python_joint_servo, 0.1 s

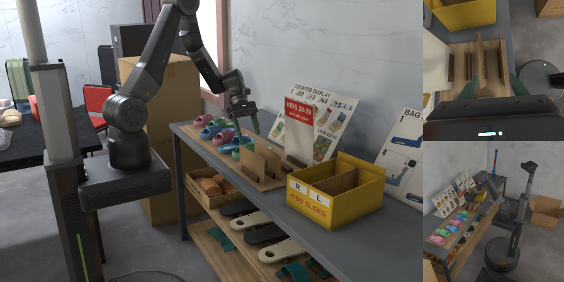R joints -18 44 101 -39 52 135, 519 -24 158, 1 -52 -86, -100 -3 0, 70. Torso joints 525. Base. Camera -128 -1173 621, 37 86 -35, 91 -40 -4
arm.servo_j([-0.306, 0.765, 1.764, -0.682, 0.904, 2.362])
arm.gripper.move(0.070)
torso.move(0.525)
base.move(0.000, 0.000, 0.000)

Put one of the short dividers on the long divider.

arm.servo_j([-0.259, 0.807, 1.725, -0.708, 0.884, 2.350])
arm.gripper.move(0.039)
